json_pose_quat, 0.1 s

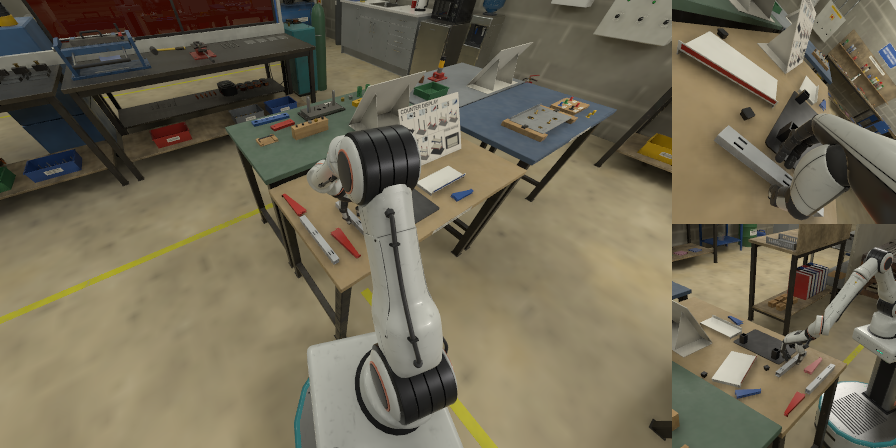R 644 -66 37, -13 -6 -99, 39 -92 0, 38, tips 21 37 176, 34 96 178, 9 96 178, -14 57 94, -30 55 85. Base. Head -11 49. Camera 18 141 756, 64 -13 -76, -20 -98 0
{"arm": {"position": [0.644, -0.066, 0.037], "rotation": [0.015, 0.978, 0.197, -0.069], "gripper": 0.038, "thumb": [0.021, 0.037, 0.176], "index": [0.034, 0.096, 0.178], "middle": [0.009, 0.096, 0.178], "ring": [-0.014, 0.057, 0.094], "little": [-0.030, 0.055, 0.085]}, "base": [0.000, 0.000, 0.000], "head": [-0.198, 0.860]}

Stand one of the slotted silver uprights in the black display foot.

{"arm": {"position": [0.644, -0.066, 0.031], "gripper": 0.039, "thumb": [0.021, 0.036, 0.176], "ring": [-0.014, 0.058, 0.094], "little": [-0.030, 0.055, 0.084]}}
